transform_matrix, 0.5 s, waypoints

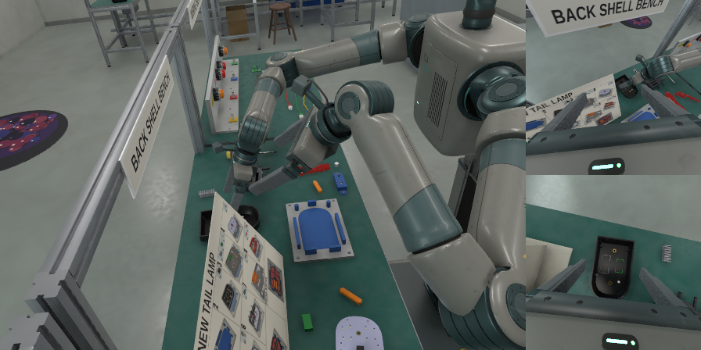R 703 11 950, 40 3 -92, 7 -100 0, 128. L 566 255 1253, 60 -44 -67, -43 -88 19, 128. Base. Camera 565 895 1705, 2 -80 -60, -99 5 -10
right matrix: 0.915 0.067 0.399 0.703 0.060 -0.998 0.029 0.011 0.400 -0.002 -0.917 0.950; gripper: 0.128
left matrix: 0.676 -0.432 0.597 0.566 -0.174 -0.881 -0.440 0.255 0.716 0.193 -0.671 1.253; gripper: 0.128
base: 0.000 0.000 0.000

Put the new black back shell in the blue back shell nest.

right matrix: 0.911 0.068 0.407 0.713 0.063 -0.998 0.025 0.012 0.408 0.003 -0.913 0.890
left matrix: 0.676 -0.432 0.597 0.566 -0.175 -0.881 -0.439 0.255 0.716 0.192 -0.671 1.253
